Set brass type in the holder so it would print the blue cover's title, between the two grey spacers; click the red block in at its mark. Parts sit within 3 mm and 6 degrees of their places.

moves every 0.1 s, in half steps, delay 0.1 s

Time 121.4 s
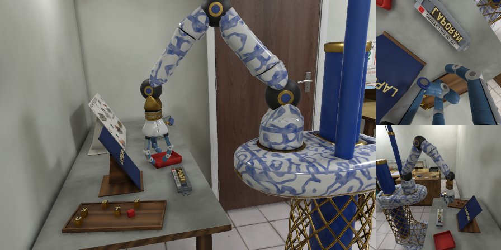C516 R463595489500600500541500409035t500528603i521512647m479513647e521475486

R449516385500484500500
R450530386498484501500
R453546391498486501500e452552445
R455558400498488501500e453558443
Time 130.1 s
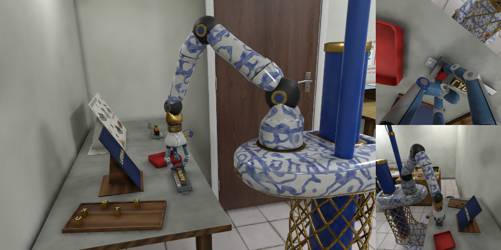C516 R479620531499600497523498403034t500528603i520511647m479512646e515488511

Ri499500500m502499501
Ri496498499m504498501
hold
Rm502498500
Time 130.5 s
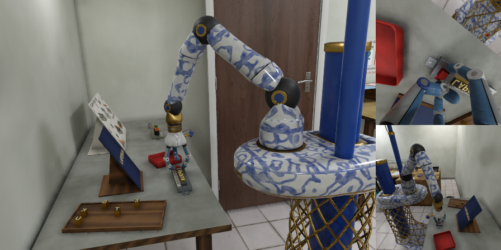C516 R479620531499600497523497403039t500528603i523514647m476514647e515488511

Rm501499500
hold
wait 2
R500490500
R500482500
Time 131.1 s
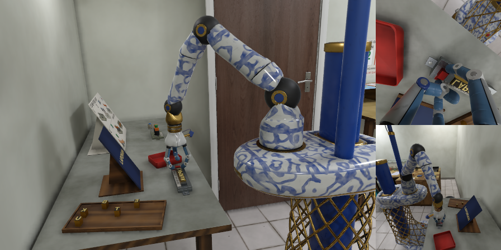C516 R479620531499600497523497403036t500528603i522513646m478512646e515488511

R504480502
R509484503
R523492508e509490496
R532496512e511490502
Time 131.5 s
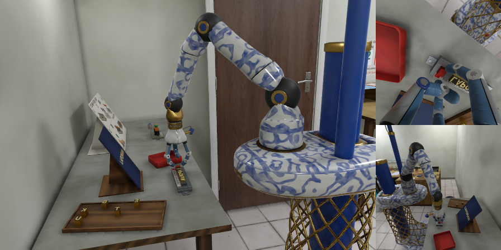C516 R480617531499600497523498403036t500528603i522513646m478512646e517485510

R525500507e508494504
R509504503e501500504
Re498504501
hold
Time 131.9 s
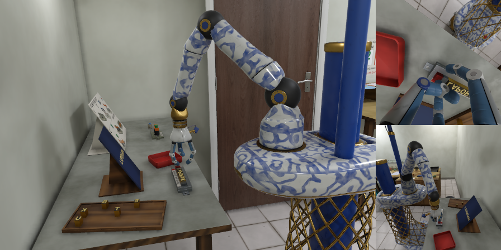C516 R484617532499600497523498403036t500528603i522513646m478512646e518484510

hold
hold
hold
R500504500
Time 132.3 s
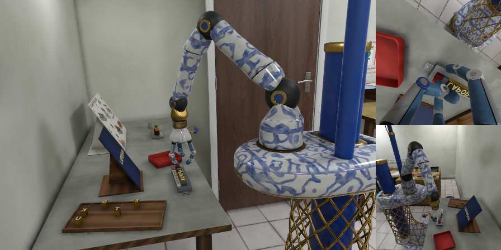C516 R484617532499600497523498403036t500528603i522513646m478512646e518484510

R500508500
R500512500
R500512500
R503514500m499500502
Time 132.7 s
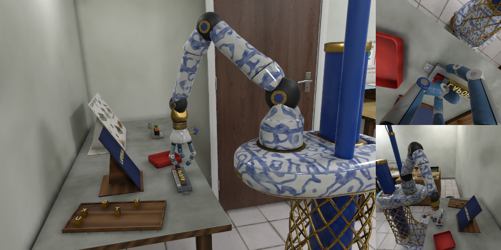C516 R484618532499600497523497403036t500528603i522513646m479512645e518485511

R503518500m498501503
R503520500m498501504
R503524500m499500504
R498500501500500500500
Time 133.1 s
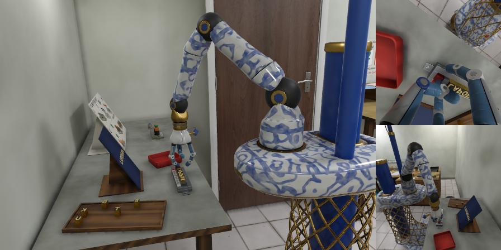C516 R483619532498600497524497403034t500528603i522513646m481511644e518485512

R504500502500500497500m498500504
Rm494501504
Rm493501503
Rm492503502
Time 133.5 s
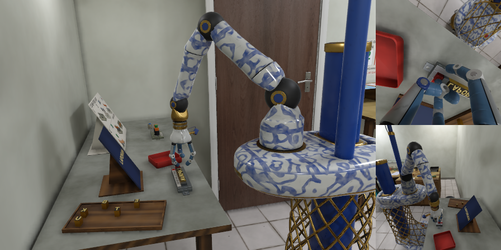C516 R484618532498600496524497403035t500528603i522513646m480511647e519485512

Rm491504502
Rt500498504i497498500m495503501
R500498500502502496500t500467537i498499500m502499500
R500484500t500450541i503502500m498502500
R506462501t500448532i509505500m492506499
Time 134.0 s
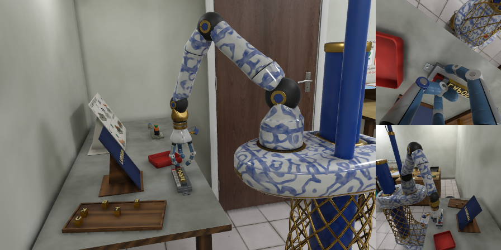C516 R484618532499600497523497403031t500523614i520512646m478512647e518485511

R516440501t500463511i514508500m487508499
R528428505t500473503i516509500m484509500
R542426507t500476501i517509500m484509500
R553432509t500477501i517509500m484509500
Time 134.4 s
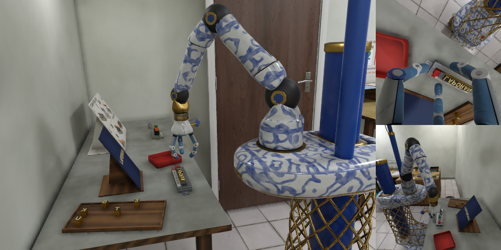C516 R487607533499600498523498403056t500467646i532519647m468519646e525477508

R560442509t500479501i517510500m484510500
R560454509t500481500i516510500m483510500
R556464510t500482500i516510500m483510500
R545478508t500481500i516509500m484509500
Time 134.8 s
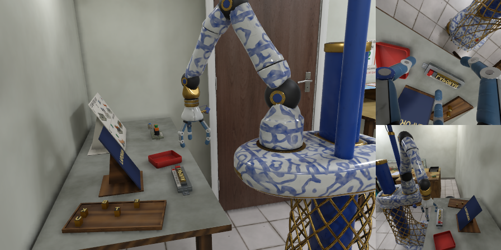C516 R499594535499600498523498403105t500439647i552530647m448530647e538468504

R533488506i514508499m486508499
R519496503
Rt500497500m496502500
R500500500
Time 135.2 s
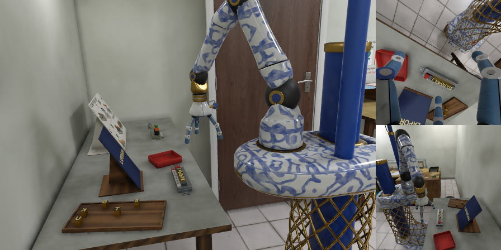C516 R506591536499600498523498403142t500420647i570541646m430541646e544466502

hold
hold
hold
hold
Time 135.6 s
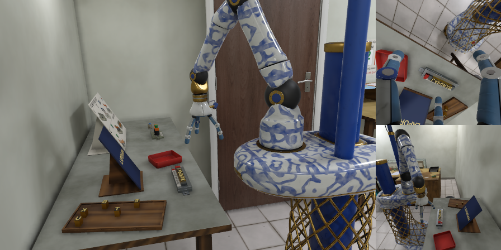C516 R506591536500600498523498403142t500418647i571541646m429541647e544466502

hold
hold
hold
hold
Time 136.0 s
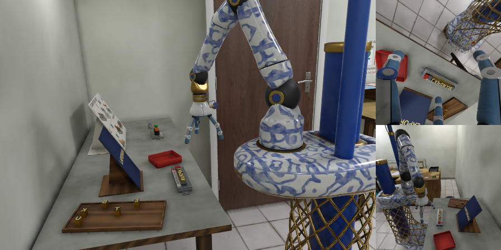C516 R506591536500600497523498403142t500418647i571541646m429541647e544466502

hold
